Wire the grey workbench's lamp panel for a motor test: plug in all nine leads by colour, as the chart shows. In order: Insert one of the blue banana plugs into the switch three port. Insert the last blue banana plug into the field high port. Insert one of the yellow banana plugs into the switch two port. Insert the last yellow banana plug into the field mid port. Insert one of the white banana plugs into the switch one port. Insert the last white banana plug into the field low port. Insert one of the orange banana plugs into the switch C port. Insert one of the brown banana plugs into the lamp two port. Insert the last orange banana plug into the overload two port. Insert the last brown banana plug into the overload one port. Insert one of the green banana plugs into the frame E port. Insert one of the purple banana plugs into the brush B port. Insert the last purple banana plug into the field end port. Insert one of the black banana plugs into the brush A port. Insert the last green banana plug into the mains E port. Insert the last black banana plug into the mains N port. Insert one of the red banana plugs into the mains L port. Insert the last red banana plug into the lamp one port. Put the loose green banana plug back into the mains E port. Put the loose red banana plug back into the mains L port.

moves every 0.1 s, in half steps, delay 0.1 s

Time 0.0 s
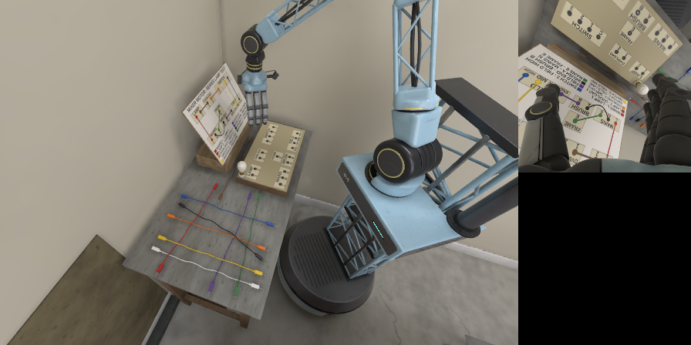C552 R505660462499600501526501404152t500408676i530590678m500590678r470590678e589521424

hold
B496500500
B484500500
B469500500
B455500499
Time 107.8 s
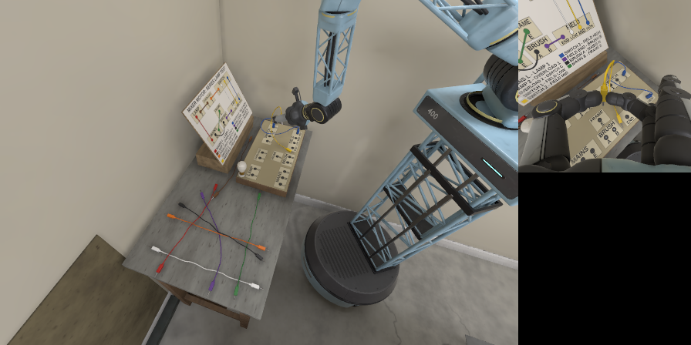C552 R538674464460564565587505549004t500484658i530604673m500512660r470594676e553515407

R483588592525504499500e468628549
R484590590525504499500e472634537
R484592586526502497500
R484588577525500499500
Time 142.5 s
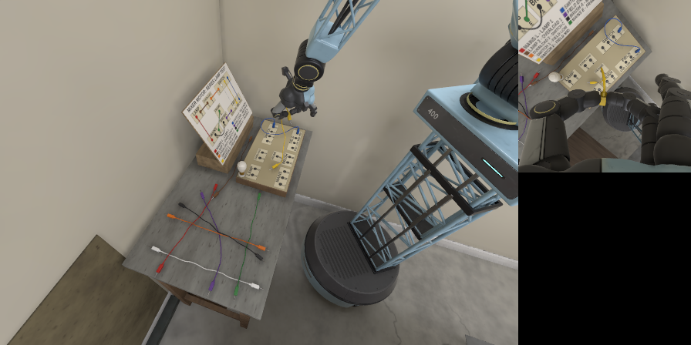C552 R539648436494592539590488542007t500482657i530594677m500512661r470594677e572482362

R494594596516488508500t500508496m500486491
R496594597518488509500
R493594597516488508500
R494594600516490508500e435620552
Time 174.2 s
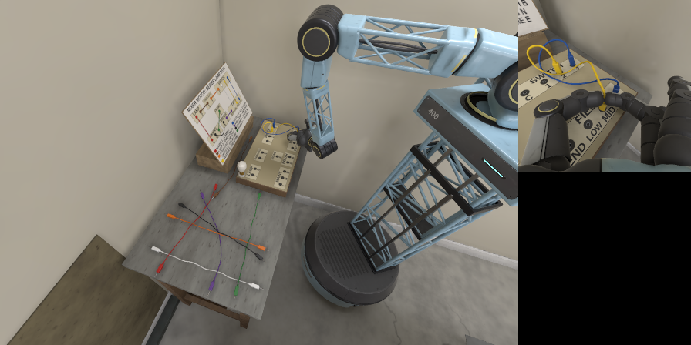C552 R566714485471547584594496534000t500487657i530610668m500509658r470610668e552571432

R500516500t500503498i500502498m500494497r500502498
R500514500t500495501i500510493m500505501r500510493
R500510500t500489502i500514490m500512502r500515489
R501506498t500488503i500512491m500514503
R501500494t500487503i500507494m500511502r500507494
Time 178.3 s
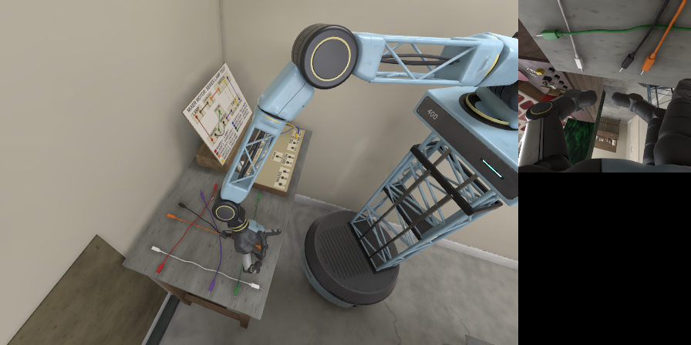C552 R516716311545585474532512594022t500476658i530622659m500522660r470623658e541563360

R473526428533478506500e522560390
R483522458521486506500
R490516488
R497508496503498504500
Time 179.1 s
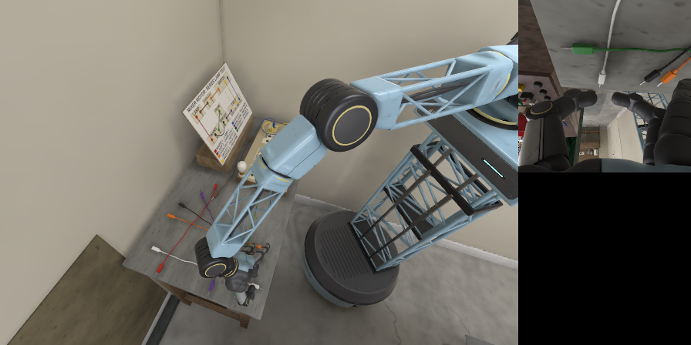C552 R512722298544590498518493598022t500476658i530622659m500522660r470623658e545573343

hold
hold
hold
hold
hold
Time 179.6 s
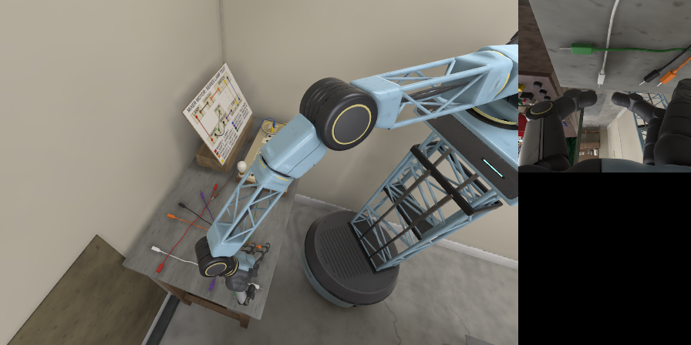C552 R512722299544590498518493598022t500476658i530622659m500522660r470623658e545573344

R500510500
R502524501
R503540499
R504546497
R503542499
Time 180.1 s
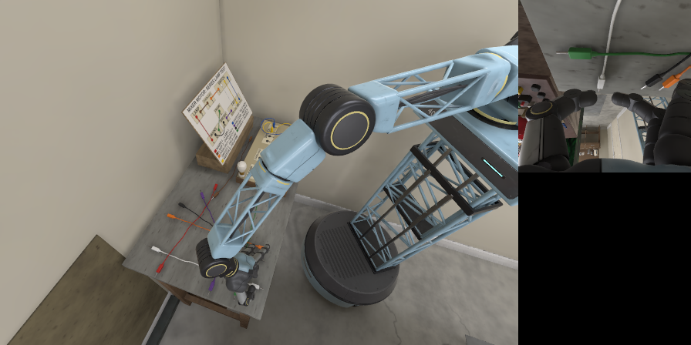C552 R512727298544590498518493598022t500476658i530622659m500522660r470623658e546580343

R502532501
R500522500
R501514498i500504496
R501508498i500504496
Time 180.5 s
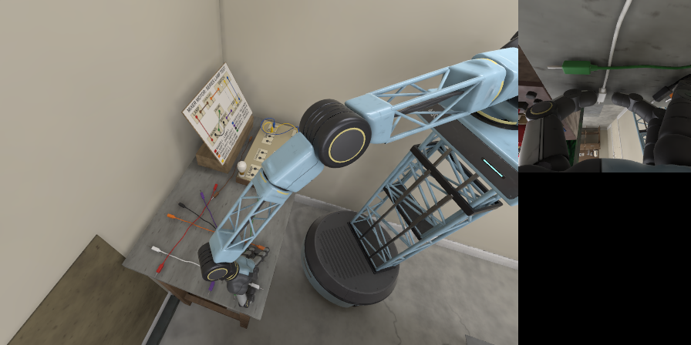C552 R512733298544590498518493598022t500476658i530623658m500522660r470623658e547585342

R502508501497498501500i500504496
Ri500504496
R501506503i500504496
Ri500503496
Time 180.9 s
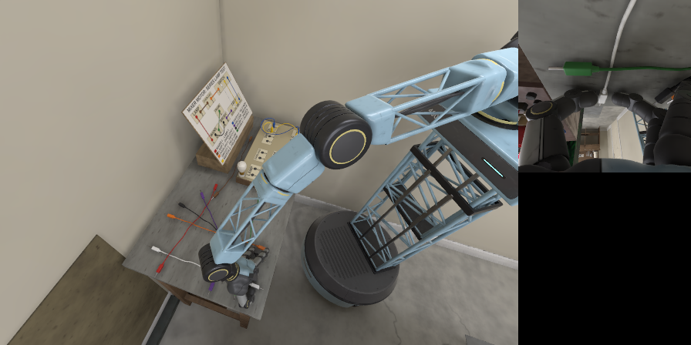C552 R512733298543590498518493598021t500477657i530625657m500522660r470623658e547585342

Rt500498502
Ri500503496
Ri500502497
Rt500500502i500501498m500498500
Rt500504501i500500499m500495500
Rm500495500
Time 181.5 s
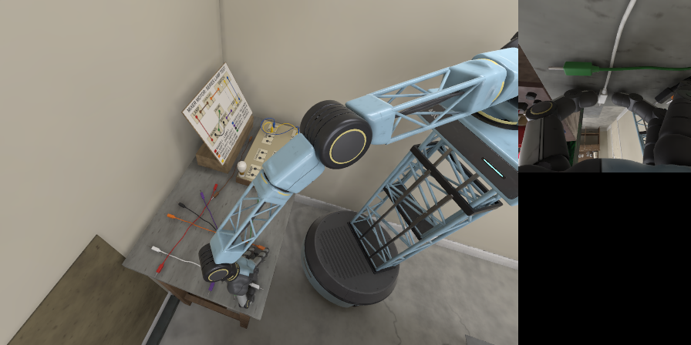C552 R512733298543590498518494598020t500477657i530624657m500521660r470623658e547585342

Rm500495500
Rt500503501i500501499m500495500
Rt500503501m500495500
Rm500495500
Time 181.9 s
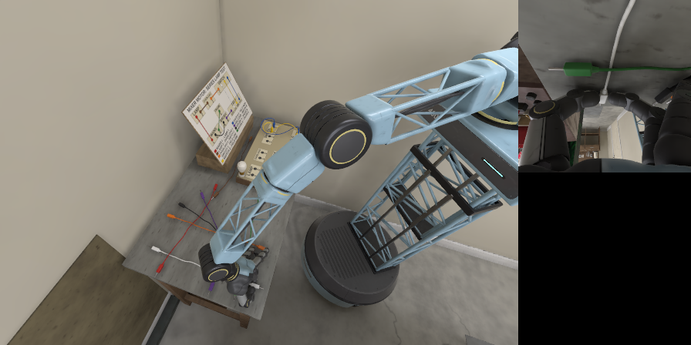C552 R512733298543590498518493598011t500481658i530624658m500515660r470623658e547585342

Rt500499500m500499499
Rt500503498i500499501m500494496r500499500
Rt500506497i500495504m500489494r500496504
Rt500508496i500491507m500486492r500492506
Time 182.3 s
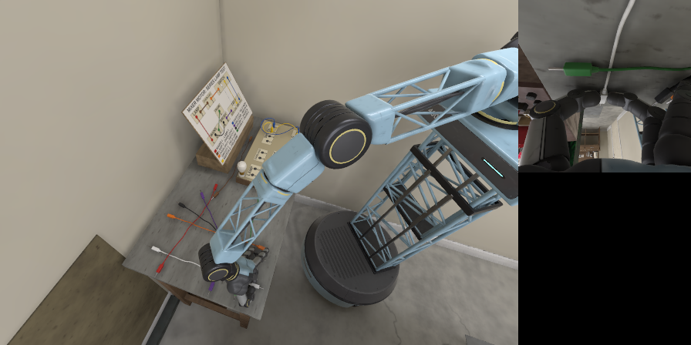C552 R512733298543590498518493598008t500482657i530624658m500513660r470621660e547585341

Ri500489509m500487493r500492506
R503506499496500498500i500488509r500492506
Ri500488509r500492505
Rr500492505
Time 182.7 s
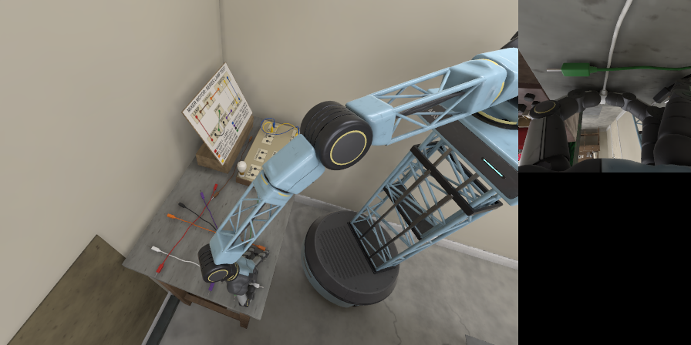C552 R512733299543590500518492598006t500482657i530620661m500511659r470612667e548585341

Rt500508496i500489508r500493504
Rr500492504
hold
Ri500490507r500493503
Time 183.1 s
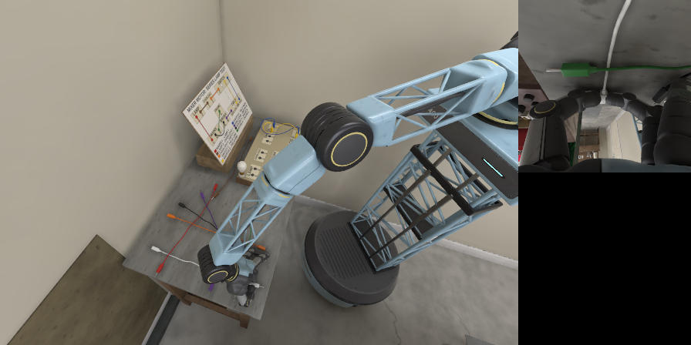C552 R512733299543590501518490598006t500482657i530617663m500511659r470602673e548585340

Rr500493503
R502506496
R502502496
R502494496
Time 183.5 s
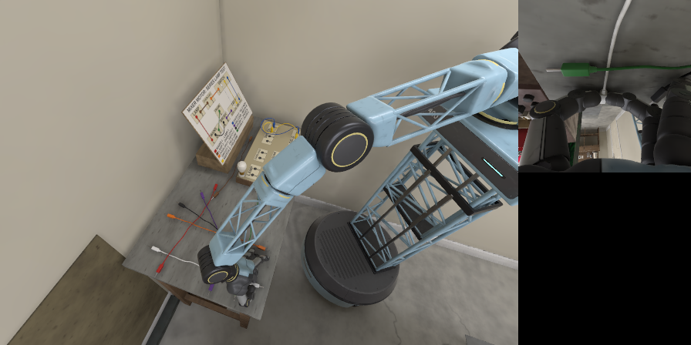C552 R512733299543590501518490598006t500482657i530616664m500511659r470595676e548585340

R504480497
R504468497
R503458499
R500456500t500507497m500489495
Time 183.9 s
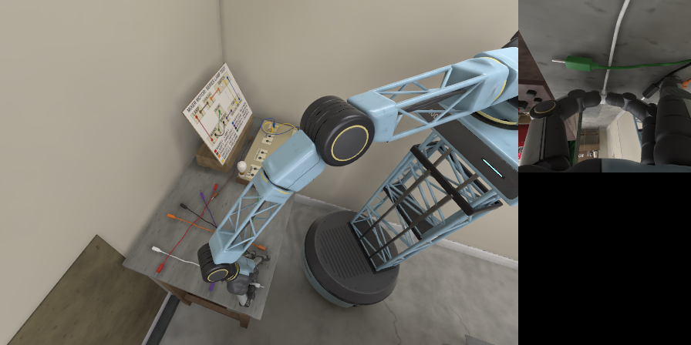C552 R513728298543590499518493598006t500482657i530604673m500511659r470595676e546578342

R499470502t500504498m500493497
R500488500t500503499i500505497m500494498
hold
hold
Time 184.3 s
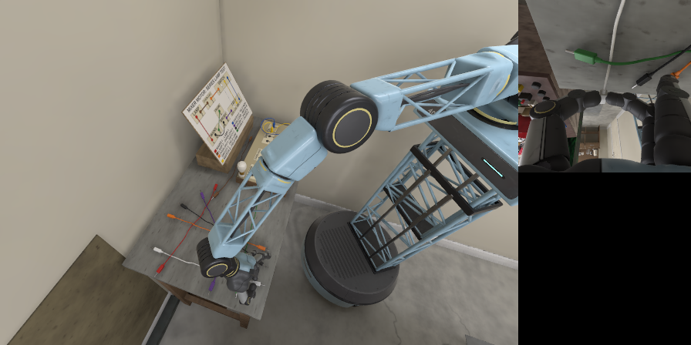C552 R513723298544590498518494598007t500482658i530603674m500512660r470595676e546574343

Rt500504498
hold
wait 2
R499492497
R498482495499500502500
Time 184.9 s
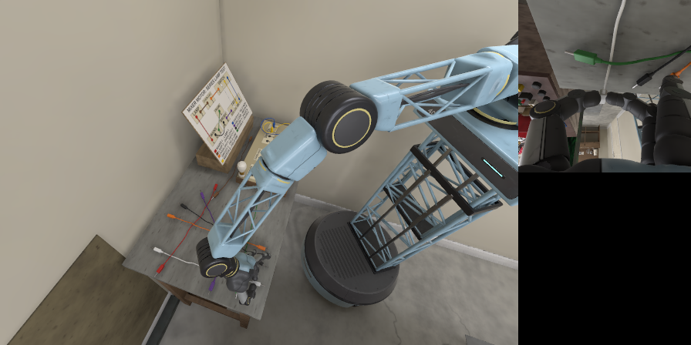C552 R513723298544590498518494598007t500482658i530605672m500512660r470595676e546574343

R496470491497500505500
R494462490497500505500e497454510
R490450488496500507500
R487442487495500509500
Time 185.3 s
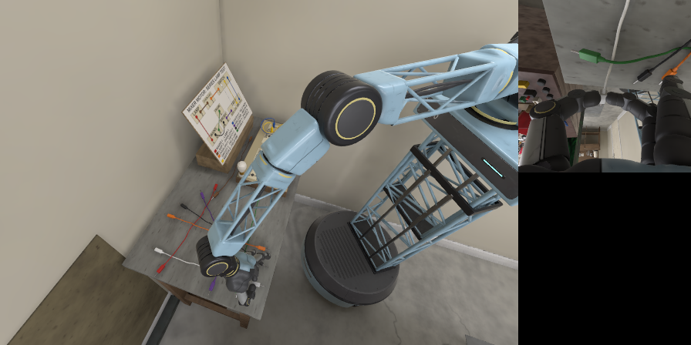C552 R512717296541591496518496598007t500482658i530605672m500512660r470595676e545565344

R480428486495500511500
R475420487495500513500
R462416494495502515500
R457418501494504517500e505418525
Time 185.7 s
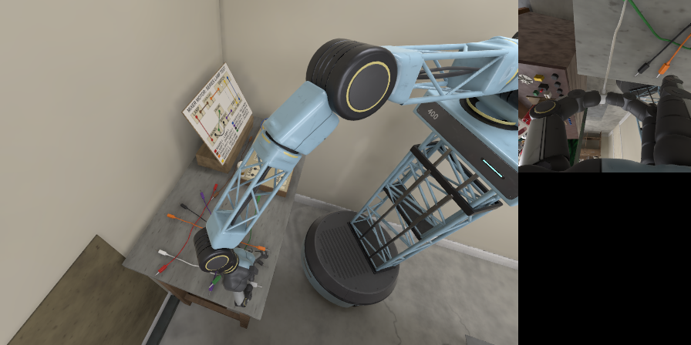C552 R507702293533594492518502598007t500482658i530605672m500512660r470595676e546548345

R452422507493506519500e505424530
R445424510495506520500e509428527
R442426513495508520500
R437428518495508520500
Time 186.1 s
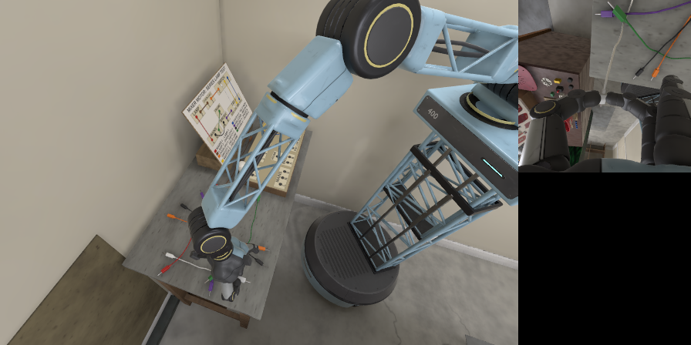C552 R496687294520597487521509597005t500482657i530605672m500511660r470595676e547533351

R434432525495508522500
R430434527495508522500
R431436526495508522500
R430436527495510522500
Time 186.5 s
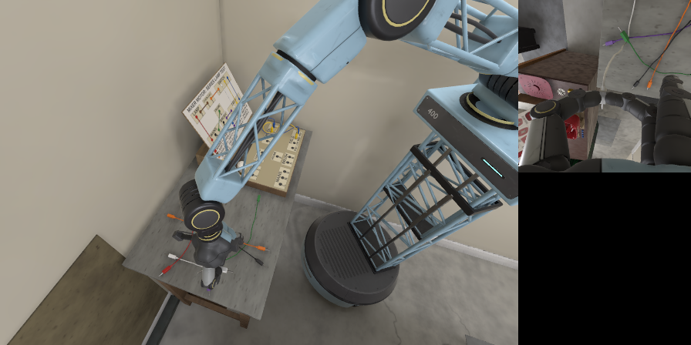C552 R482673298504598482525516595005t500482657i530605672m500511660r470595676e549522356

R430436527496510525500
R430434527496510525500e512460524
R432436524495508522500t500504498i500503498m500493496e513464527
R432436528495508522500m500494497
